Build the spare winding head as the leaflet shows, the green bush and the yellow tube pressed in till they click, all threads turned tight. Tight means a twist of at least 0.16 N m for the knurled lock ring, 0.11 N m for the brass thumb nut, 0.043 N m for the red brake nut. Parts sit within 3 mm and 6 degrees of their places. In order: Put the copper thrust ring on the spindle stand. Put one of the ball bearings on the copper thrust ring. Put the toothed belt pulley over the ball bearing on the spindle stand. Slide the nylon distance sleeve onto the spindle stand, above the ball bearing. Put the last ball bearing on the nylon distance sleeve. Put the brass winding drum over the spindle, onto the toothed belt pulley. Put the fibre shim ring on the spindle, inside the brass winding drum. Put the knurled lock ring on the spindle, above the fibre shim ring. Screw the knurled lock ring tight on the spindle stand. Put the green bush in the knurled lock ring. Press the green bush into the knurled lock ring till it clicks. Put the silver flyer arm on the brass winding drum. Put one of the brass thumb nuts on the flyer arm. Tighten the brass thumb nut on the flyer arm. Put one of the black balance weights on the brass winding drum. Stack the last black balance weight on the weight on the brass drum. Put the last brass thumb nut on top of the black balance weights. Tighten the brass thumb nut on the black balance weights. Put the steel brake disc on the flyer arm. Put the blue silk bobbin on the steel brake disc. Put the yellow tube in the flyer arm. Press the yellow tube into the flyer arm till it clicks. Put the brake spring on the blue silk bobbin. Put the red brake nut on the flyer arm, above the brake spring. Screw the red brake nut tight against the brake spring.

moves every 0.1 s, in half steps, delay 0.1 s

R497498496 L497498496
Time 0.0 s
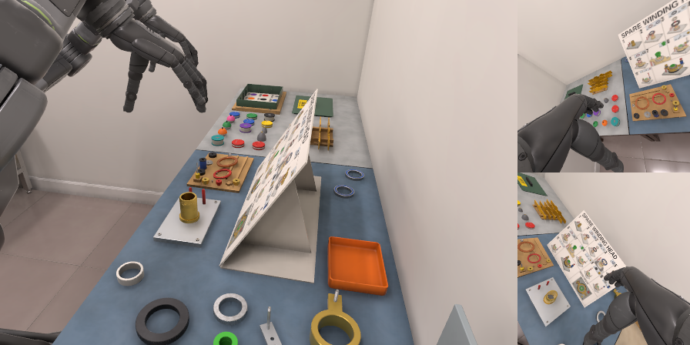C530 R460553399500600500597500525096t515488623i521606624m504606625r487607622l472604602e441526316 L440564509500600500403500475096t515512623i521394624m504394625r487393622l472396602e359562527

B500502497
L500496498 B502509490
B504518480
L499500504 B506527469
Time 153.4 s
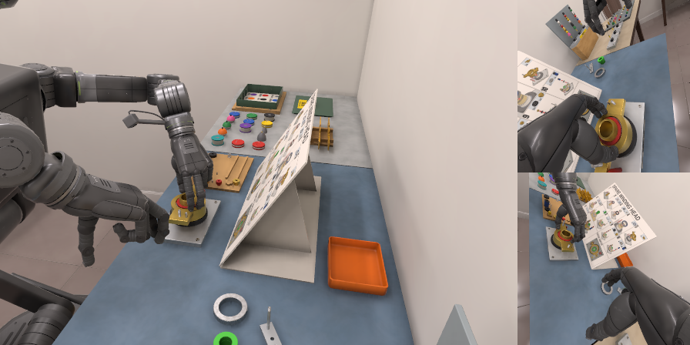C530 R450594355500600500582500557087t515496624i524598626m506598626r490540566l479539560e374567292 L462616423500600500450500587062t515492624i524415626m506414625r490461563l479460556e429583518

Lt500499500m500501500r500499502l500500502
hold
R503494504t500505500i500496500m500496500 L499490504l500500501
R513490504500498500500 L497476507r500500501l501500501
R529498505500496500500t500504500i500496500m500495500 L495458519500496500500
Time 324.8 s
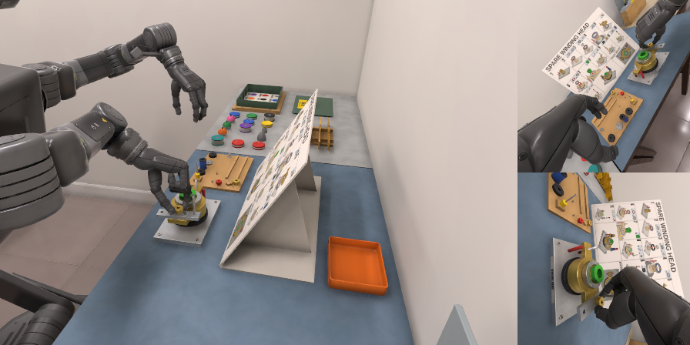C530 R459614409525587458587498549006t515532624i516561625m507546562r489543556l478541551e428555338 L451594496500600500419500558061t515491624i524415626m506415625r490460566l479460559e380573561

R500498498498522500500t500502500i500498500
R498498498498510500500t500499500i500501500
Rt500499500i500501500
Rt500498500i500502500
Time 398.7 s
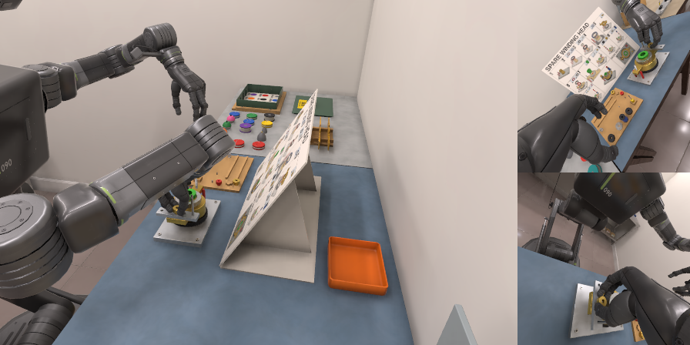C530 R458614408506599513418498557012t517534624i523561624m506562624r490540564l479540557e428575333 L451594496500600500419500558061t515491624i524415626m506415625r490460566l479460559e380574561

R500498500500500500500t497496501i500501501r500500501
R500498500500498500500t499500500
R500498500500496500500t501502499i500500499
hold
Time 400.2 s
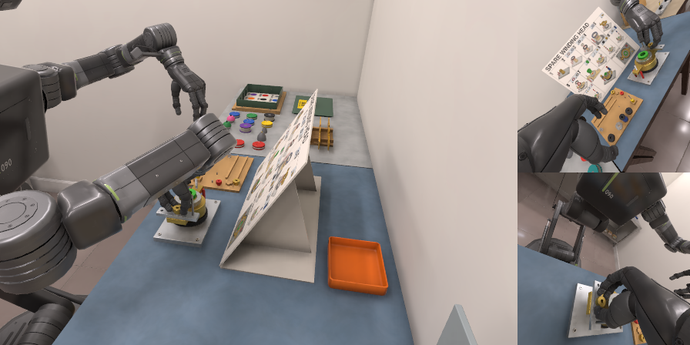C530 R458614408505599513416498554019t515530624i524564625m506564626r490540566l478539559e429575335 L451594496500600500419500558061t515491624i524415626m506415625r490460566l479460559e380574561

hold
hold
hold
R498500500500498498500
R498500500500496498500
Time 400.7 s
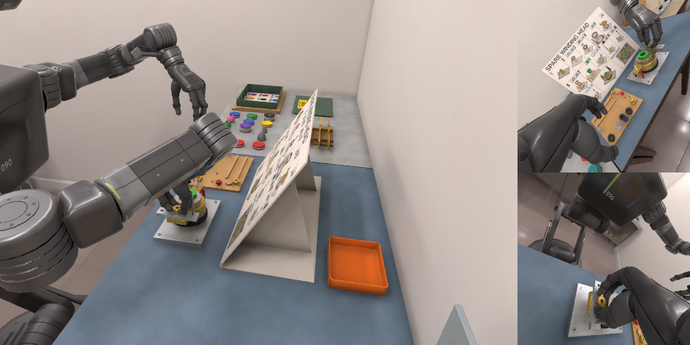C530 R458613408505599513415498553019t515530624i524564625m506564626r490540566l478539559e429574335 L451594496500600500418500558061t515491624i524415626m506415625r490460566l479460559e380574561

hold
hold
R498498498500498500500
R497498496500496500500
hold
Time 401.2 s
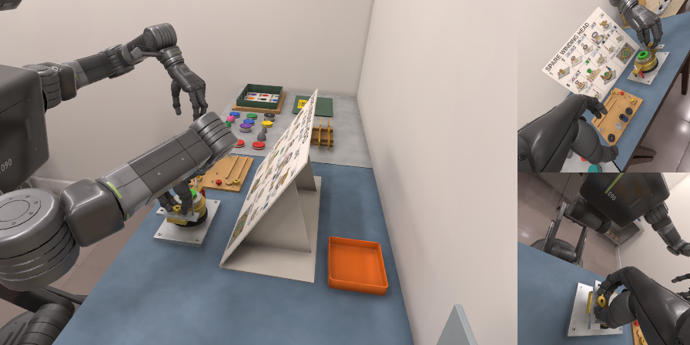C530 R458614408505599512414498551019t515530624i524564625m506564626r490540566l478539559e430574336 L451594496500600500418500558061t515491624i524415626m506415625r490460566l479460559e380574561

hold
hold
R498498500500498500500
R498498500500496500500
hold
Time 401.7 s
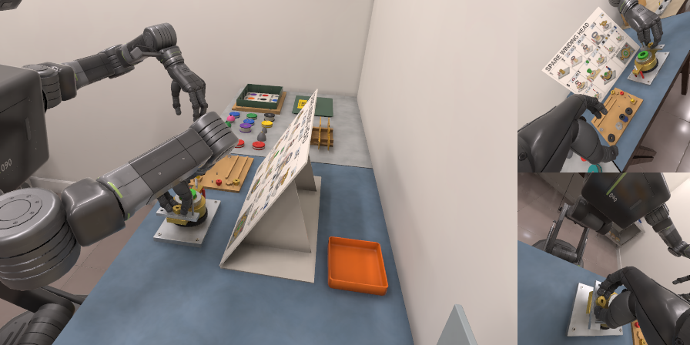C530 R458614408505599512413498549019t515530624i524564625m506564626r490540566l478539559e430574336 L451594496500600500419500558061t515491624i524415626m506415625r490460566l479460559e380574561

hold
Rt500502500i500498500m500496499
R499498496t500504500i500496500m500494499
R499498496502502500500t500504500m500494500
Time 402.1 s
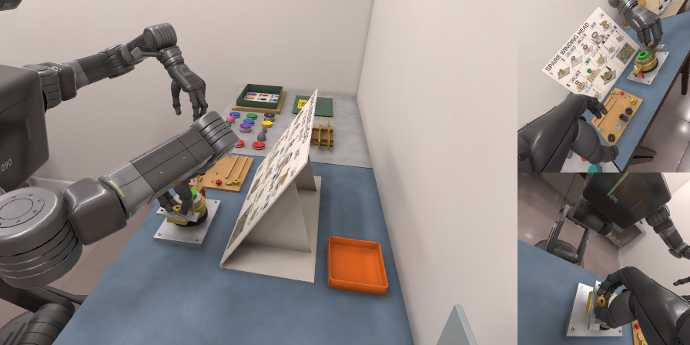C530 R458614409505599512412498548017t515531624i524563625m506562625r490540566l478539559e430574337 L451594496500600500419500558061t515491624i524415626m506415625r490460566l479460559e380574561

Rt500499500i500496500m500500499
R498498498500502500500t500506498i499498499m500497498
Rt501516495i498494498m499492496r500501498l501500498
Rt503524491i498491496m499489495r500500497
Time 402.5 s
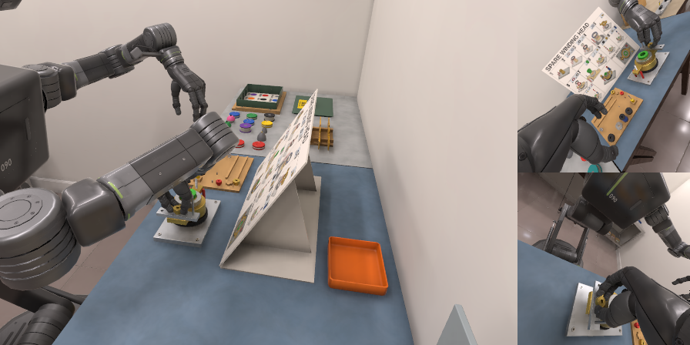C530 R458614408505599513413498549014t515532624i524560625m506560625r490540566l478539559e430575336 L451594496500600500418500558061t515491624i524415626m506415625r490460566l479460559e380574561

R498498498500504500500t502519493i499492497m500491496r500500497l501500497
R498496498500516500500t502518494r500500497
R498496498500528500500r500500497l500500498e487496476
R498496498502536500500r500500497l500500498
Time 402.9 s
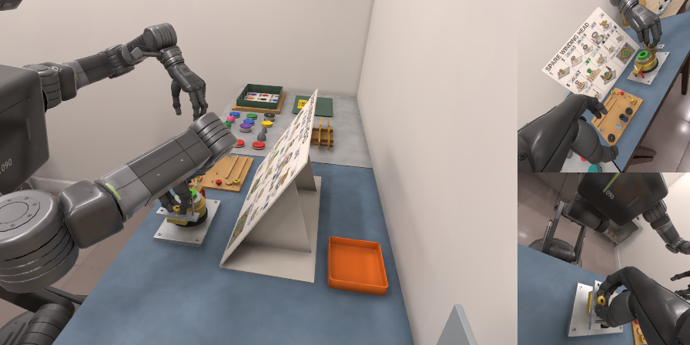C530 R458614408506599512417498555012t515533624i524560625m507560625r490540562l479540556e429575335 L451594496500600500419500558061t515491624i524415626m506415625r490460566l479460559e380574561

R496496499502538500500
R498498498502538500500t503519494m499489496r500500497l500501498
R498498498500536500500t503518494i499494498l500501498
R498496498500536500500t504520493i498493498m498488495r500501498l500501498e483490473
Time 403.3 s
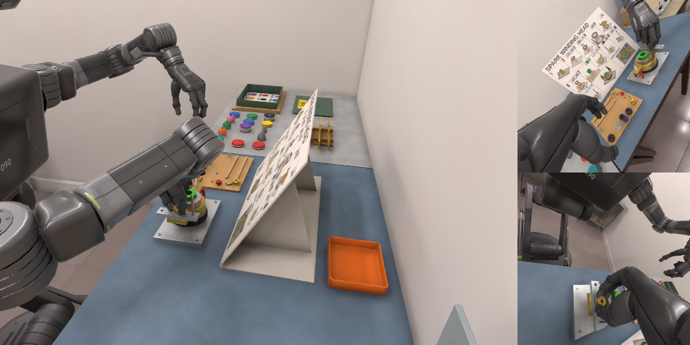C530 R458614408509599511434498575011t514534624i524559624m507561626r491540559l479540553e426575329 L451594496500600500419500558061t515491624i524415626m506415625r490460566l479460559e380573561

R498496500500536500500t505522491i498492497m498486493
R498496500500536500500t506525490i498491497m499485493r499501499l500501499
R498498500502536500500t507524490m500486493r499501499l500501499
R498496500502538498500t508524490
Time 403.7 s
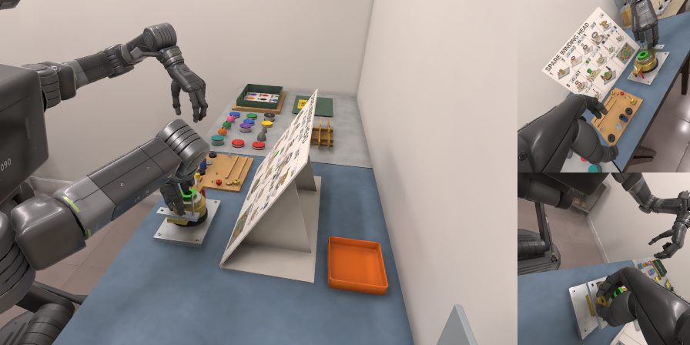C530 R458614408511599508455498589009t512535624i524558624m506560625r490541557l478541551e422573324 L451594496500600500419500558061t515491624i524415626m506415625r490460566l479460559e380573561

R498496500500538498500t509524490r500501499
R498496500500538500500
R500496500500536500500e484484481
R500496500502528500500t512524490m499485493r500501500
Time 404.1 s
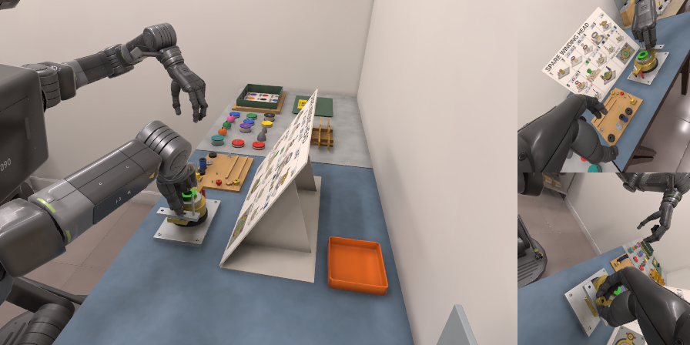C530 R458614408513599505480498598009t509535623i524557624m507561625r490542556l478542551e419572319 L451594496500600500419500558061t515491624i524415626m506415625r490460566l479460559e380573561

R500496500500518500500
R498496500500514500500t514524490m498484492
R498496500500512498500
R498496500500512498500t515525489
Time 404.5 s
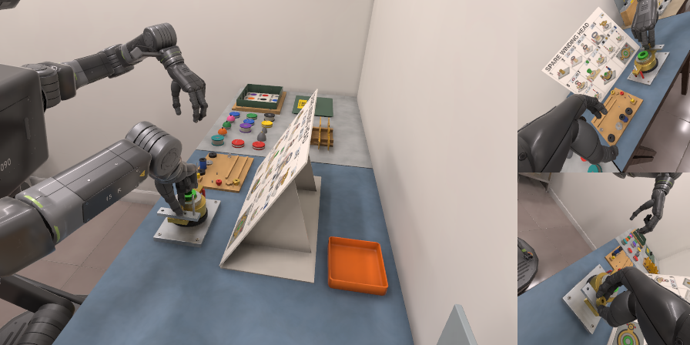C530 R458614408513599503493498600009t509535623i524556624m506561625r490543556l478542551e417570317 L451594496500600500419500558061t515491624i524415626m506415625r490460566l479460559e380573561

R500496500500514500500
R500496500500514500500t516525489
R500496500500514500500
R500496500500514498500
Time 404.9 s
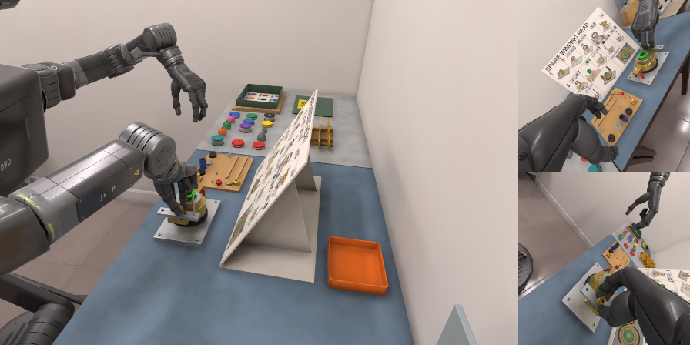C530 R458614408513599502501498600009t510535623i524557624m505561625r490543556l478542551e416569316 L451594496500600500419500558061t515491624i524415626m506415625r490460566l479460559e380573561

R500496500500514498500
R498496500500512500500t516525489
R500496500500512500500
R500496500500514500500
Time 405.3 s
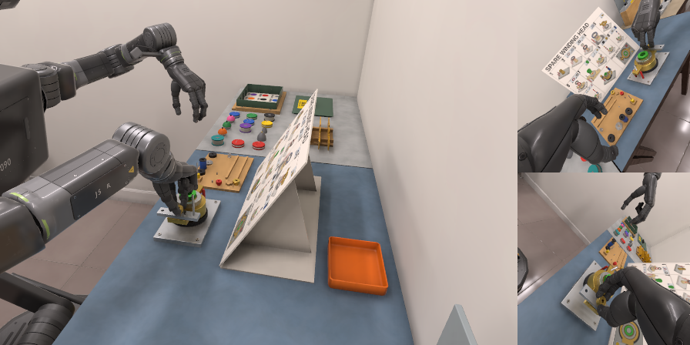C530 R458614408513599501509498600008t516536623i524556624m505561625r490543556l478542551e415569315 L451594496500600500419500558061t515491624i524415626m506415625r490460566l479460559e380573561

R500498498500514498500t496520492i498493498m501485494e495488495
R497498496500514500500t493512495i498491497
R497500492500512500500t494512495
R499500492498512500500t495513494i498489496m499490496
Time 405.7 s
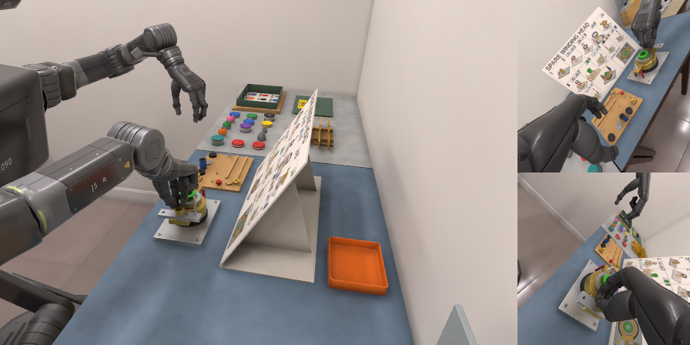C530 R458613410514599500519497598000t523548620i523557625m506554623r490543556l478542551e415567315 L451594496500600500418500558061t515491624i524415626m506415625r490460566l479460559e380573562

R499502492498512500500t494508497i499491497m499493497
R499502492498508500500t494503499i500493498m500495498l500500501
Rt494498501i500496499m500497499r500499502l501499502
Rt493495502i500497499m500499500r500499503l501499503
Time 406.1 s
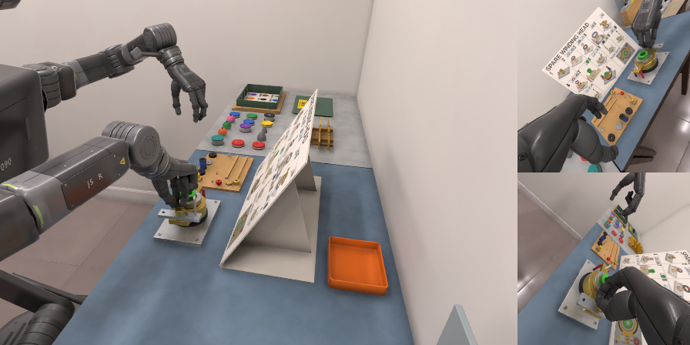C530 R458613410514599499525497597000t522548620i524557625m506555624r490543556l478542551e415566315 L451594496500600500418500558061t515491624i524415626m506415625r490460566l479460559e380573561

Rr500499504l501499503
R500504490m500498499
R500498498500500500500r500499502l500499502
hold
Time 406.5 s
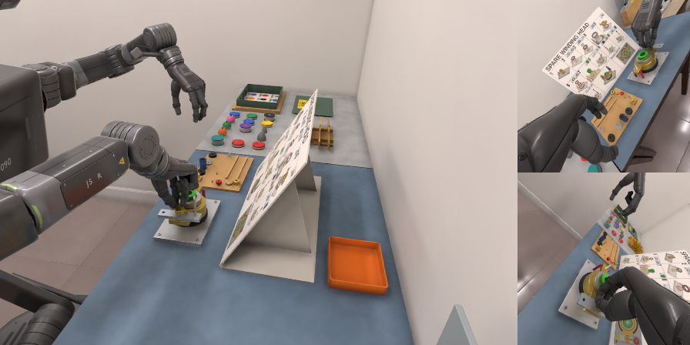C530 R458613410514599499525497597000t522547621i524558625m506556625r490541561l479540555e415566315 L451594496500600500419500558061t515491624i524415626m506415625r490460566l479460559e380573561

hold
Rr500500501
R498498498500500500500
hold
hold
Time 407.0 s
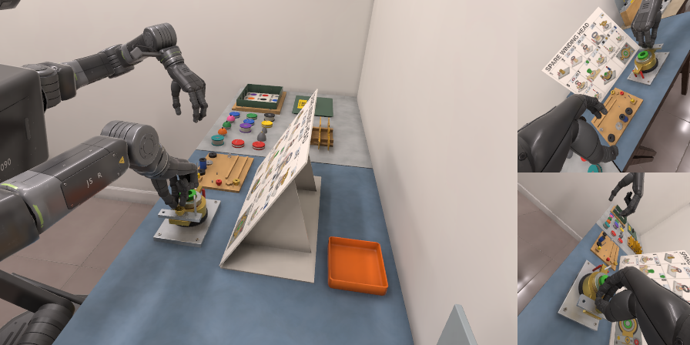C530 R458612410514599500526496597000t520544622i524556625m506554624r490541562l478540556e415566315 L451594496500600500419500558061t515491624i524415626m506415625r490460566l479460559e380573561

Rt496500500m500499500
Rt496501499i499497499r500500499
Rt496500500i499498500r499500500
Rt495493501i500503500m500505501r500500502l501500502
Rt495486502i501508500m501511501l501499503
Rt495484502i501509500m501512501r500500502
Rt494484503r500500502l500500502
Rt493486502
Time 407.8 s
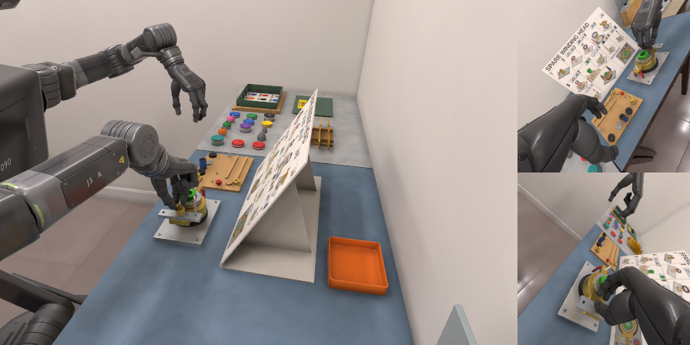C530 R457612411514599500526496597011t520537623i524563625m506563625r490541564l479539558e415566315 L451594496500600500418500558061t515491624i524415626m506415625r490460566l479460559e380573561

Rt495491501
hold
Rt501502500r500499501
Rt502505499
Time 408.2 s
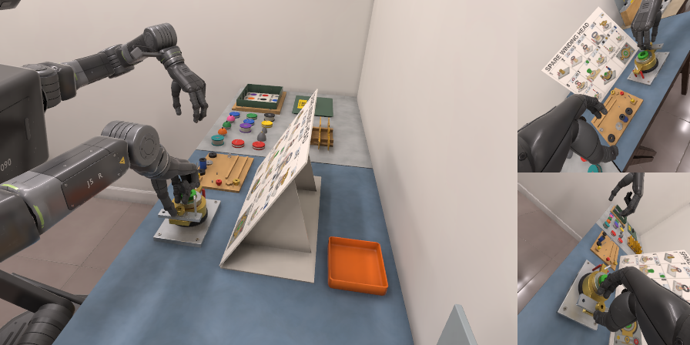C530 R458612410514599500526496597029t513522625i524566625m507566625r490541565l479539560e415566315 L451594496500600500419500558061t515491624i524415626m506415625r490460566l479460559e380573561

hold
Rt501503500
hold
R500498498500498500500
R501502494498484500500
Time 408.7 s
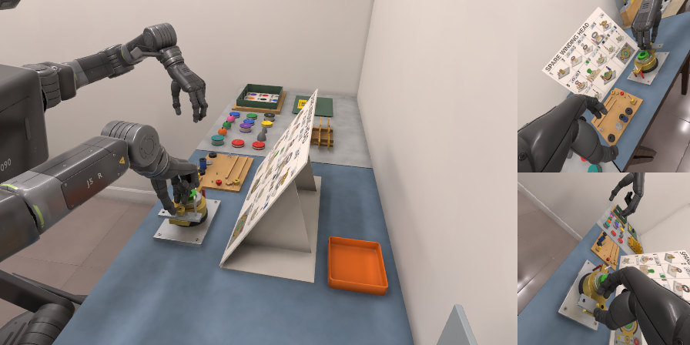C530 R458612410514599500525497597024t515527625i524566625m507566625r490540566l479539560e415566315 L451594496500600500419500558061t515491624i524415626m506415625r490460566l479460559e380573561

R502508487496468501500t501502500
R502508487498452500500
R501502492500440500500
R499498496500434500500t500499499
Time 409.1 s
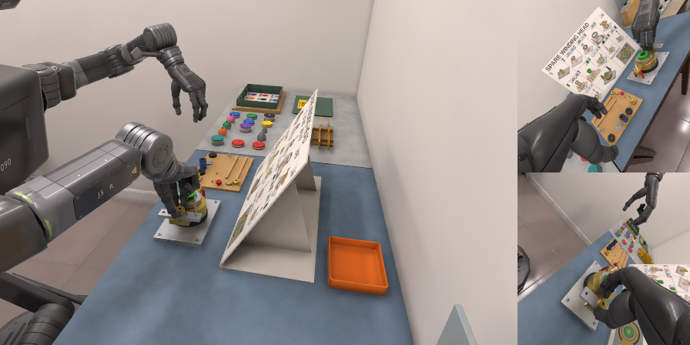C530 R458614408513599502500498600022t515529625i524566625m507566625r490540566l479539560e416569316 L451594496500600500418500558061t515491624i524415626m506415625r490460566l479460559e380573561

R499498496500434498500t500499500
R499500496500434498500e529512537
R499502496500434500500
R501500496500434500500
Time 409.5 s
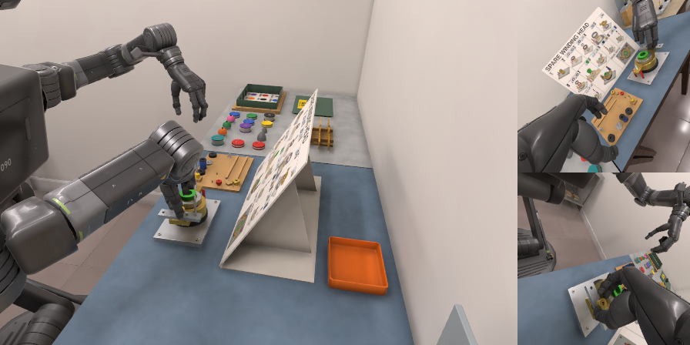C530 R458614408511599508455498589023t515528624i524566625m507566625r490540566l479539560e421573321 L451594496500600500419500558061t515491624i524415626m506415625r490460566l479460559e380573561

R501500496500436500500t500503500i500499501m500498500
R501502496500444500500t500504499i499500500r500500499e527500546
R499502496500456500500t500508498i499497499m499497499r500501498l500500499
R499502496500476498500t500509498m499497499r500500497l500500497
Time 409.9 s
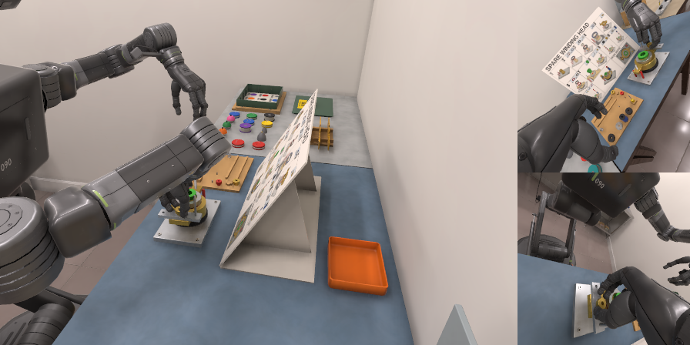C530 R459614408506599512422497563021t516529624i523565625m507564625r490540566l479539560e427574331 L451594496500600500418500558061t515491624i524415626m506415625r490460566l479460559e380573561

Rt500510498i500496500m500497499r500500497
Rt500510497i500496499m500497499r500500497l500500497
Rt500510497i500496499m500497499
Rt500511497i500497499m500496499r500500497l501501498
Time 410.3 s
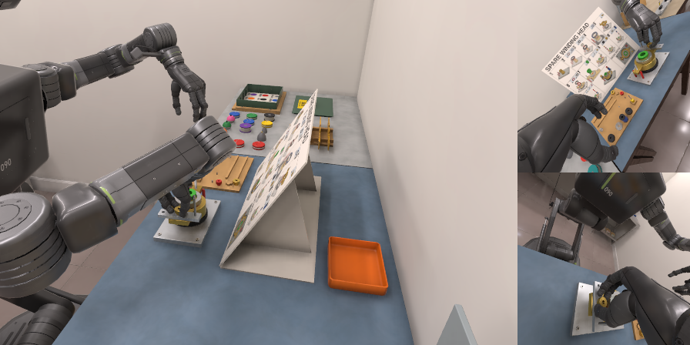C530 R459614407506599513418498557013t517534624i523561624m506562624r490540562l478539556e428574333 L451594496500600500419500558061t515491624i524415626m506415625r490460566l479460559e380573561

R496500501500500500500t499510497m500495498l501501498
R496498503500498500500t499508498i500500501m500495499r500500497l501501498
R495498507t499506498i500501501m500497499l500501498
R495498507500498500500t498504499i500502501m500498500r500501498l500500498
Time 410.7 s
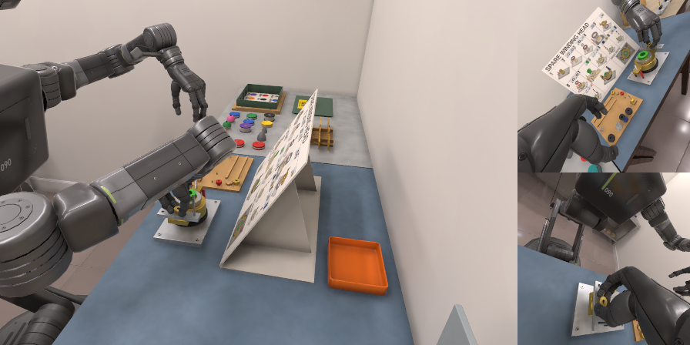C530 R459614407506599513417498556012t517534624i523560624m506562624r490540559l479541553e428574334 L451594496500600500419500558061t515491624i524415626m506415625r490460566l479460559e380573561

Rt498503500i500503501m500499500l500501499
Rt497502500i501503501r499502500
Rt497502500m500501500r499501501l500500502
Rt497502499i500502500r500500503
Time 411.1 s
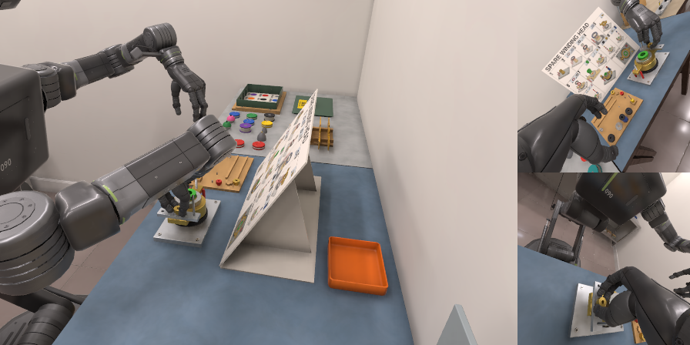C530 R458614408505599513417497555015t517532625i524562625m506562625r490542558l479542552e429574334 L451594496500600500419500558061t515491624i524415626m506415625r490460566l479460559e380573561

R498500502500500498500t498501499i500501500r500499503l500499503
R499498504t498500499i500501500m500501500r500499503l501499503
R499498506500498498500r500500503
Rt498500500r500500502l500500503
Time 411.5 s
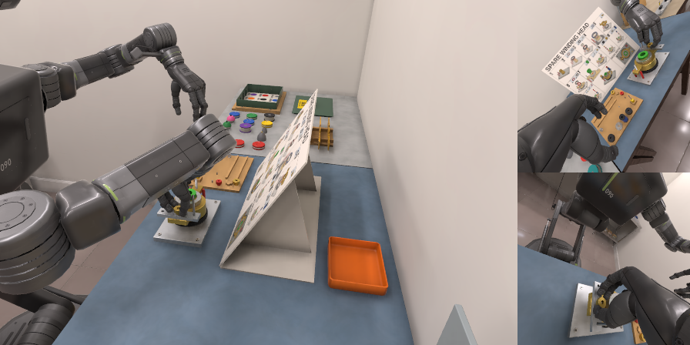C530 R458614408506599513416498554018t517530624i524563625m506563625r490541562l479540556e429574335 L451594496500600500418500558061t515491624i524415626m506415625r490460566l479460559e380573561

Rt497501500r500500502l500500502
Rr500500502l500500502
R498498498m500500501r500500502
Rt498502500l500499501
R498498498t498503500r500499501
R497498496500498498500
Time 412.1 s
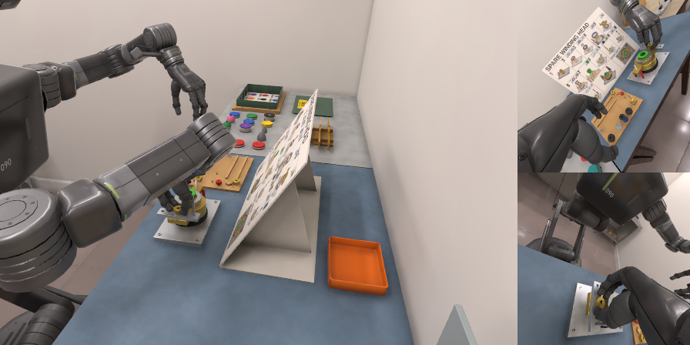C530 R458614409506599512416498554020t515529625i524564625m506563626r490541565l478539559e429574335 L451594496500600500419500558061t515491624i524415626m506415625r490460566l479460559e380573561

R497496496499496496500t498503499
hold
hold
R498498498
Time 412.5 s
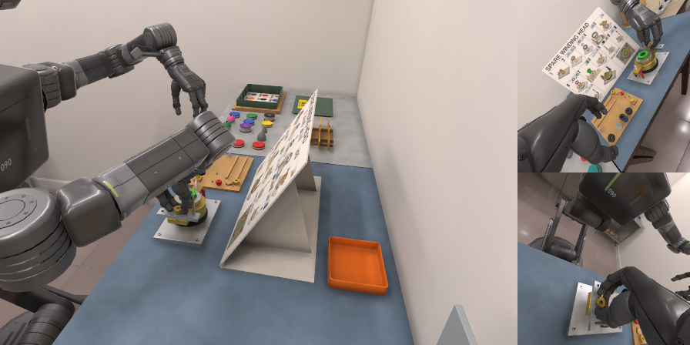C530 R458614408507599512415500553018t514530624i524564625m506563626r490540566l478539559e429574335 L451594496500600500419500558061t515491624i524415626m506415625r490460566l479460559e380573561

Rt500502499
Rt501502499
R498498498500498500500
R498498498500496500500t501502500
Rt501502500
Rt501502500
hold
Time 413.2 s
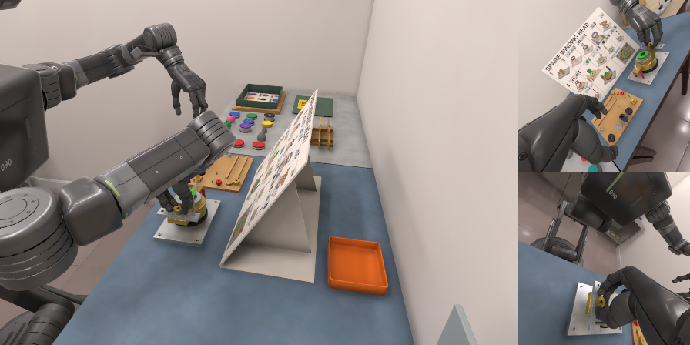C530 R458614408507599512414500551018t514530624i524564625m506563626r490540566l478539559e429574335 L451594496500600500419500558061t515491624i524415626m506415625r490460566l479460559e380573561

hold
R498498498500498500500t501502500
R498498498500496500500
hold
Rt501501500
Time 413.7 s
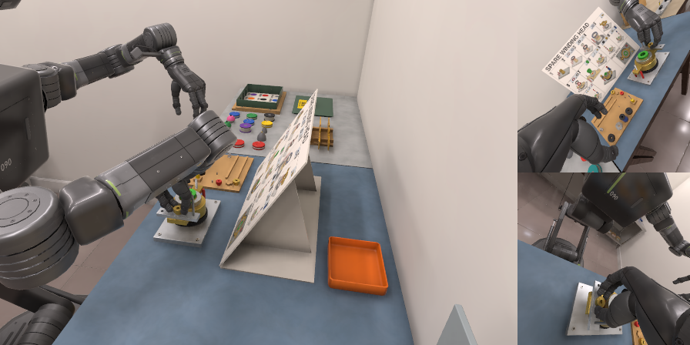C530 R458613408507599512413500550018t515531624i524564625m506563626r490540566l478539559e430574336 L451594496500600500418500558061t515491624i524415626m506415625r490460566l479460559e380573561

hold
hold
R497498496500498500500
R497498496500496500500
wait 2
Ri500498500m500496499
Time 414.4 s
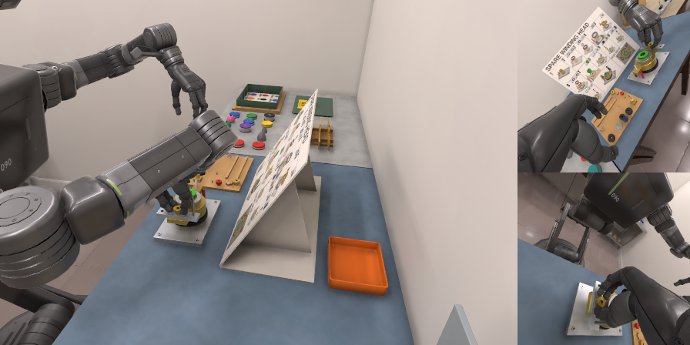C530 R458613408507599512412500548018t515531625i524564625m506563626r490540566l478539559e430574336 L451594496500600500419500558061t515491624i524415626m506415625r490460566l479460559e380573561

R498500500t500501500i500496500m500494500
R498500500500502500500i500495500
Ri500495500m500499500
Rt500503499i500499500m500498499
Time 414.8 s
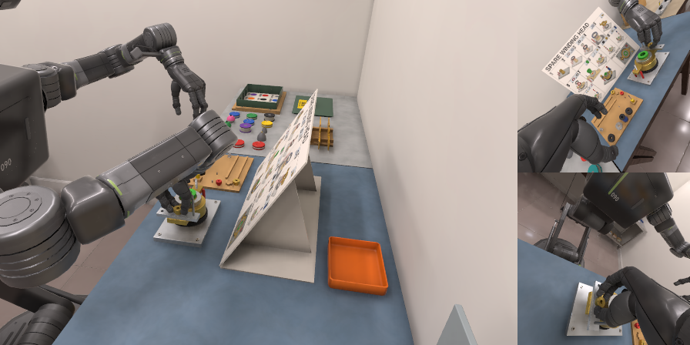C530 R458614409506599512413500549014t515530625i524560626m506559626r490540566l478539559e430574336 L451594496500600500419500558061t515491624i524415626m506415625r490460566l479460559e380573561

Rt501513496i499496498m500494497r500500499l501500499
R500498498500502500500t502522492i498492496m499489495r500500497l501500497
R498498498500504500500t503528489i498488495m499487493
R498498498502516500500r500500497l501500497
R496498499502528500500t503526490m499487494r500500497
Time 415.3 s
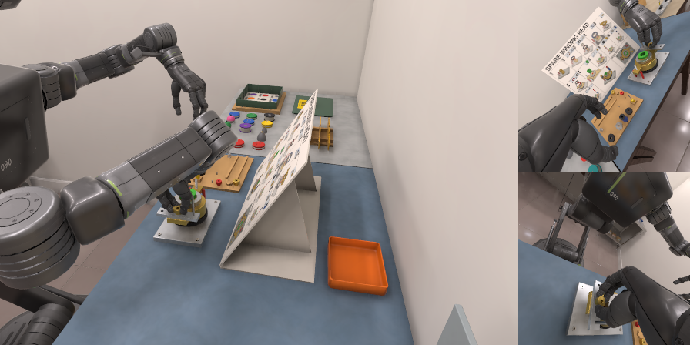C530 R458614408507599512413500550011t515533624i524559625m506558625r490540563l479539557e430574336 L451594496500600500419500558061t515491624i524415626m506415625r490460566l479460559e380573561

R496498499500536500500r500500497l501501498
R498496498500538500500t505526490r500500497l500500498
R498496498500538500500e482492469
R498498498500536500500t508526490m500486493r500501497l500500498
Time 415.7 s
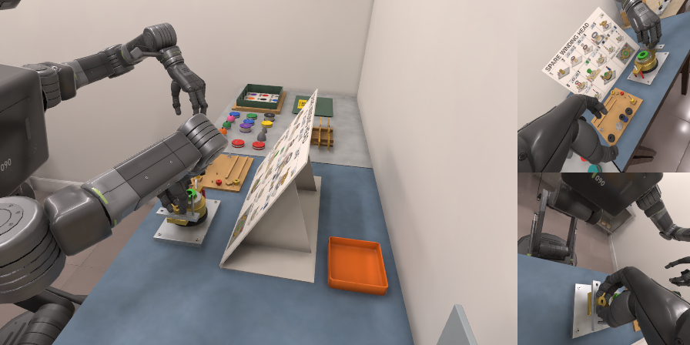C530 R458614408509599510427500568010t512533624i524558624m505558625r490540560l479540554e427575331 L451594496500600500419500558061t515491624i524415626m506415625r490460566l479460559e380573561

R498496500500536498500
R498496498502536498500
R495496497502538500500t509525490i497488495m500489494r499501499l500501499
R495498497500538500500
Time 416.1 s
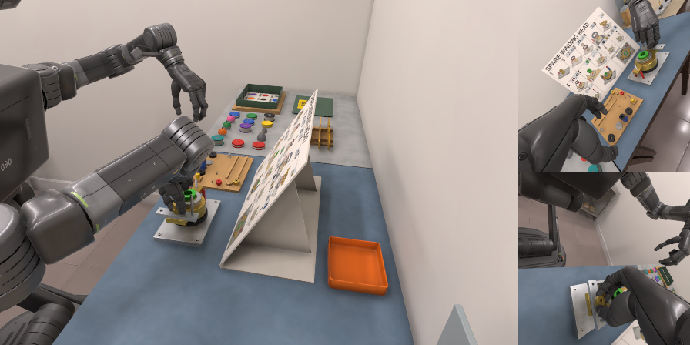C530 R458614409512599507446500584008t512534624i525559625m506556625r491541557l479540552e423573325 L451594496500600500418500558061t515491624i524415626m506415625r490460566l479460559e380573562

R496496499500536500500
R496496499500536500500t511524490i496487495r500502499l500501499e484484479
R495496497500538500500
R497496496500536500500t514525489
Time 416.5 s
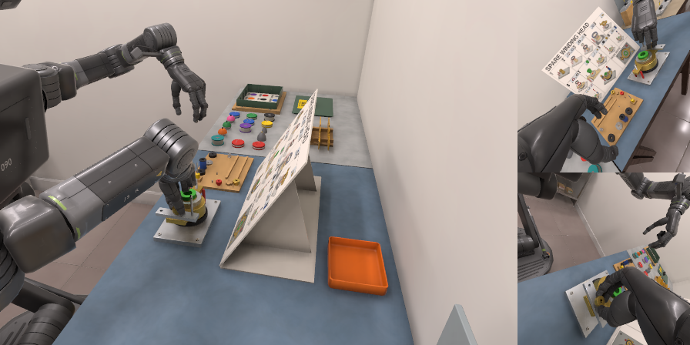C530 R458614409513599504470500595008t509534623i525558624m507556625r490542556l478541551e420572320 L451594496500600500418500558061t515491624i524415626m506415625r490460566l479460559e380573562

R498496498500528498500
R498498498500518498500t513526489m498486493
R500498498500514500500
R500498498500514500500
